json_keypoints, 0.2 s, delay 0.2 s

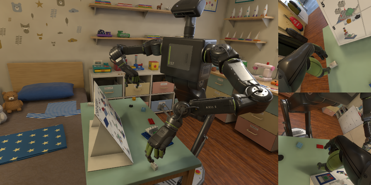R 291 -203 215, 0 0 -100, -53 85 0, 34, tips 15 13 125, 15 81 126, 6 44 75, -10 40 66, -21 39 60. L 530 222 67, -1 1 -100, -99 16 1, 32, tips 15 -23 125, 23 -70 125, 7 -71 125, -10 -41 66, -21 -39 60. Base. Camera 977 558 553, -66 -67 -35, -72 69 4
{"right": {"points": [291.4, -203.4, 335.3, 305.7, -226.5, 215.3, 277.1, -180.3, 215.3], "thumb": [15.4, 12.8, 124.6], "index": [14.6, 81.0, 125.6], "middle": [6.1, 43.6, 74.5], "ring": [-9.8, 40.1, 65.7], "little": [-21.4, 39.1, 59.5]}, "left": {"points": [531.2, 221.0, 186.8, 504.5, 226.3, 67.1, 556.1, 218.0, 66.6], "thumb": [14.7, -23.4, 124.7], "index": [23.3, -70.5, 125.2], "middle": [6.7, -70.8, 125.3], "ring": [-9.8, -40.6, 65.6], "little": [-21.1, -39.5, 59.8]}, "base": [0.0, 0.0, 0.000]}

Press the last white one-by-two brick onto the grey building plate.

{"right": {"points": [291.7, -203.4, 335.3, 305.9, -226.4, 215.3, 277.4, -180.3, 215.3], "thumb": [15.3, 12.8, 124.6], "index": [14.6, 81.2, 125.5], "middle": [6.1, 43.8, 74.1], "ring": [-9.9, 40.4, 64.9], "little": [-20.7, 39.5, 59.0]}, "left": {"points": [529.8, 218.1, 155.7, 503.1, 223.7, 36.0, 554.7, 214.9, 35.5], "thumb": [14.8, -23.5, 124.8], "index": [23.3, -69.8, 125.2], "ring": [-9.8, -41.0, 65.2], "little": [-20.9, -39.5, 59.8]}, "base": [0.0, -0.1, 0.000]}
